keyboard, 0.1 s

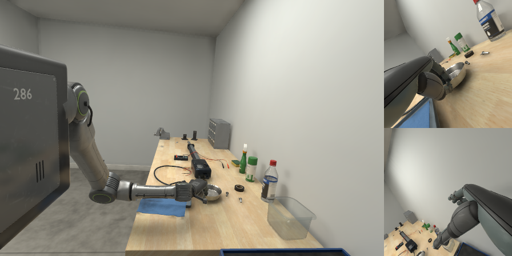R 325 -238 247, -16 47 87, 90 -29 32, 114, tips 18 -13 147, 25 124 148, 5 125 149, -15 125 145, -33 123 122. L 106 545 961, 24 84 48, -38 54 -75, 0, tips 19 -54 145, 26 -68 149, 5 -71 148, -15 -81 144, -33 -67 130. Camera 575, 1 17 99, 100 -8 0

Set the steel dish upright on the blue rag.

L> r10 i1
